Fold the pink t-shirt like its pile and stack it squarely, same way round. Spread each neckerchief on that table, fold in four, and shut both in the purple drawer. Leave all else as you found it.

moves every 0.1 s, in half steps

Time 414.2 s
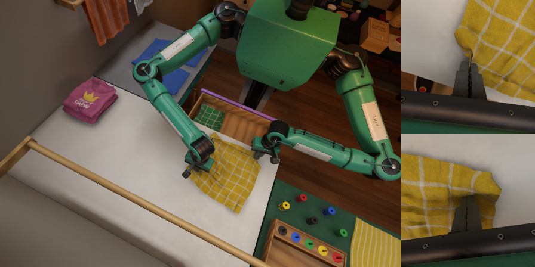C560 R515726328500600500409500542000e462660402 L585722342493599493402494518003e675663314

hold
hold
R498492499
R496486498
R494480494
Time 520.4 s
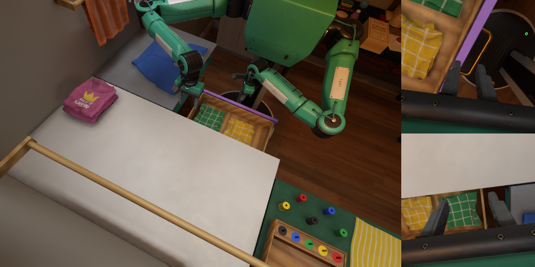C560 R503689389501599489409505541061e457641475 L575718428492599506515495599024e641664357

L522510518504522509500
L520510518503520511500
L519512519503520511500
L519514519503518511500
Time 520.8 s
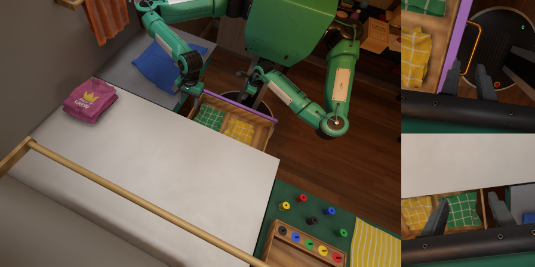C560 R503689388501599489409505541061e457641475 L579720432486598511531494595024e646667356

L517514518503518511500
L517514518503516511500
L515512515502514508500
L510506510502508505500
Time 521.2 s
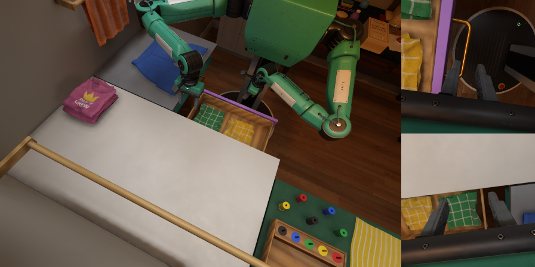C560 R503689388501599489409505541061e457642475 L582724436481597515542495591024e651669356

hold
L502500501
hold
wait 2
L501512503
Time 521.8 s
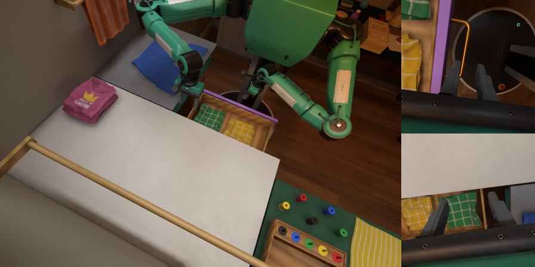C560 R503689388501599489409505541061e457642475 L582724436480597515542495591024e652670356

L500524504499502502500
L499532506496502503500
L499534506495500504500
L499536506495500504500e498516508
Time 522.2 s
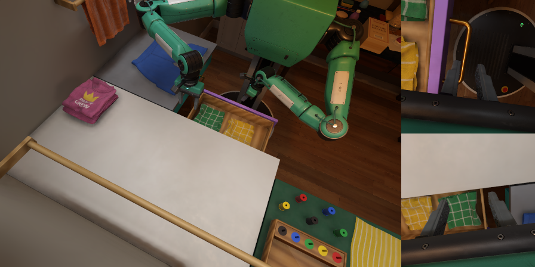C560 R503689389501599489409505541061e457641475 L582730437479597513542497591024e652674358

L497536505495500504500
L495534504493500505500
L495532504493500505500
L495530504493500505500
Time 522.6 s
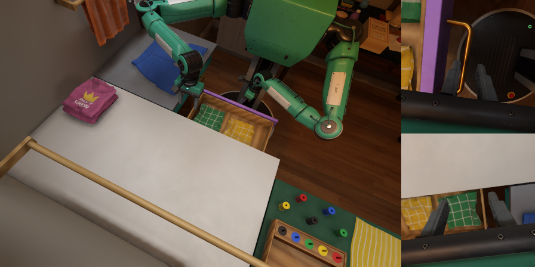C560 R503689389501599489409505541061e457642475 L581738438476597509543503590024e651678361

L494526503492500507500
L495524502490500506500
L495522502490500506500
L493516501492500507500
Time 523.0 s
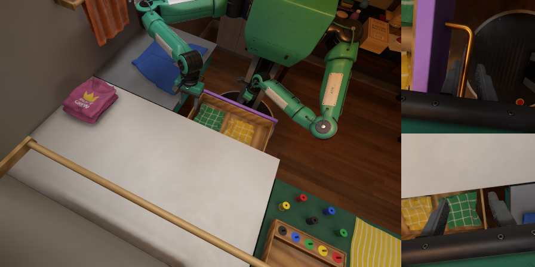C560 R503689388501599489409505541061e457642475 L579744438471596502542511590024e649682363

L495512502493500505500
L497508501
hold
L503498499499500502500
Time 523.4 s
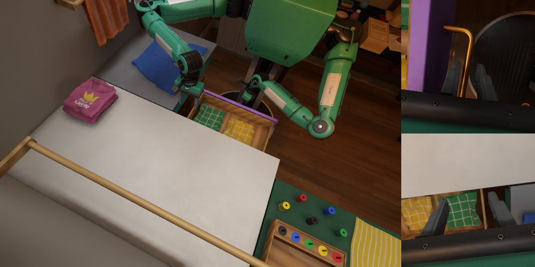C560 R503689389501599489409505541061e457642475 L578746438469595499542514590024e648684364

hold
hold
L499500497500500500489
L496500491497500501500
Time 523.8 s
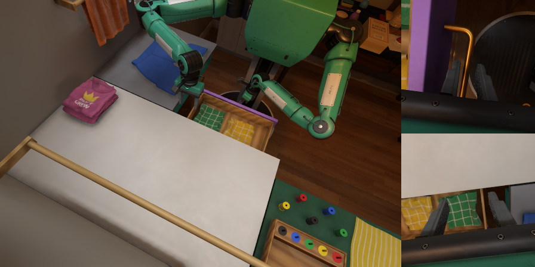C560 R503689389501599489409505541061e457642475 L578746438469595499542515589016e649684364

L494500486495500502500
L495500484495500502500
L490500476494498503500
L486500467493498505500
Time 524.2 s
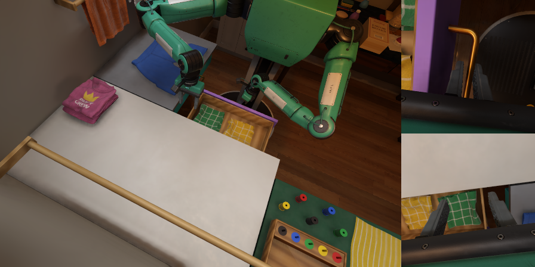C560 R503688389500599488409505541061e457642475 L577746436468595497542517589015e649683364

L483500464491500504500e499482488
L482502461491500504500e497480489
L482502461490498506500
L481502458488498505500
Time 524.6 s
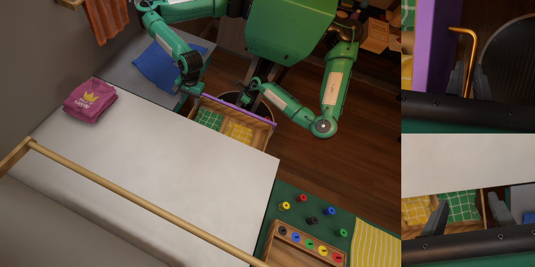C560 R503689389501599489409505541061e457642475 L574746430466594492541522588015e649680362

L482500457487500507500
L481500456486500506500
L481500456486500506500
L479500455485500508500
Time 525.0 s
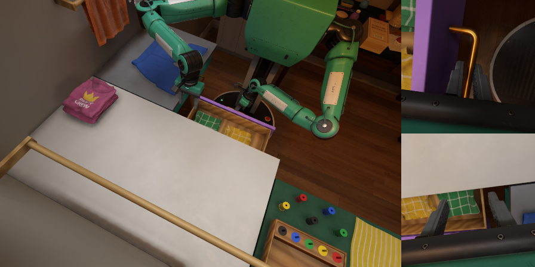C560 R503689389501599489409505541061e457642475 L571746423463591484540531586015e649679361

L479500450485500508500
L479500450485500508500e498482492
L479498450485500508500
L478498452485500508500
